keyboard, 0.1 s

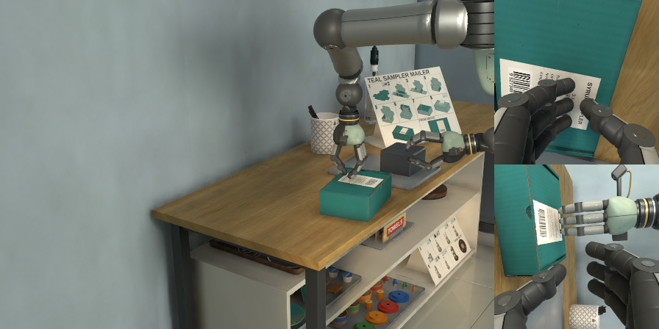R 455 566 1729, -95 20 24, -18 -98 10, 21, tips 0 -20 144, 23 18 147, 0 19 147, -23 19 146. L 275 621 1750, 0 100 -1, -91 0 40, 6, tips 0 13 145, 23 -11 146, 0 -11 147, -23 -11 147. Base. Camera 1473, -1 32 95, 100 4 0

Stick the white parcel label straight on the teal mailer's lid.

R> d11 r3 w9 L> a1 r3 ring 0 0 -1
